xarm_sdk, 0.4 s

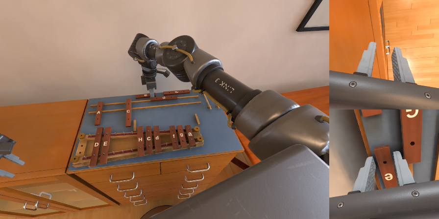R 689 -189 976, 0 0 -100, -98 22 0, 32. L 441 344 1065, 0 0 -100, -83 56 1, 28. Base. Camera 122 -29 1521, 60 -25 -76, -39 -92 0
right.set_servo_cartesian([689.2, -188.8, 976.1, 179.9, -0.2, -102.5])
right.set_gripper_position(245)
left.set_servo_cartesian([441.4, 344.5, 1065.1, 179.7, 0.1, -123.8])
left.set_gripper_position(214)
base.move(0.0, 0.0, 0.0)

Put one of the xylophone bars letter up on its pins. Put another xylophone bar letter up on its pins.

right.set_servo_cartesian([689.3, -188.5, 974.6, 180.0, -0.1, -102.5])
right.set_gripper_position(0)
left.set_servo_cartesian([441.1, 344.4, 1065.3, 179.7, 0.1, -123.8])
